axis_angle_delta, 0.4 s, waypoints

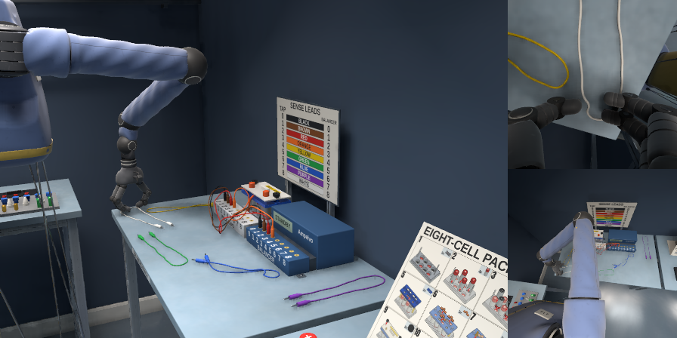R 459 193 11, 0 0 -100, -97 -26 0, 31, tips 0 -28 158, 15 26 160, -15 25 160. Base. Camera 89 -1854 690, 39 89 -25, 91 -41 -2

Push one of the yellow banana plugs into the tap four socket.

position: 0.8 -0.2 4.6; thumb: 0.0 0.0 0.1; index: 0.0 -0.1 0.0; middle: 0.0 0.0 0.0
base: 0.0 0.0 0.0
